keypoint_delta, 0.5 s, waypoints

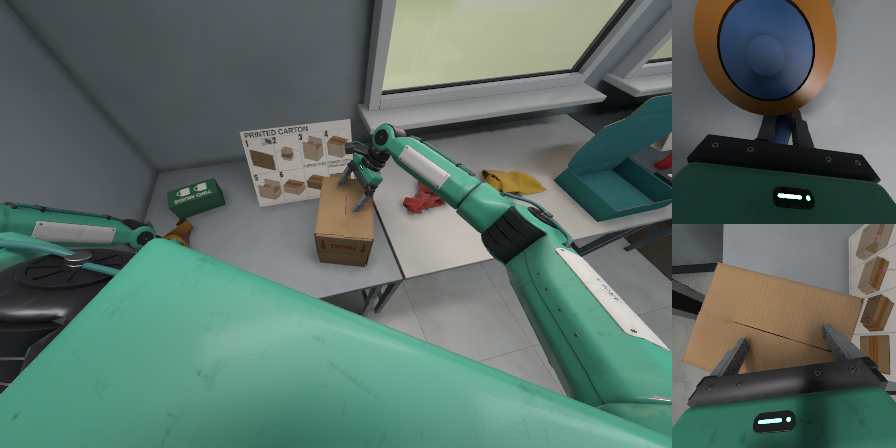R 41 551 483, -50 84 -20, -37 0 93, 110. L -545 736 313, 4 100 -2, 91 -2 41, 22. Base. Camera 1565, 0 83 55, 100 0 0

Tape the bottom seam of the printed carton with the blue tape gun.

R501506499499502506502501498 L578441507528488470574491478 B500500499
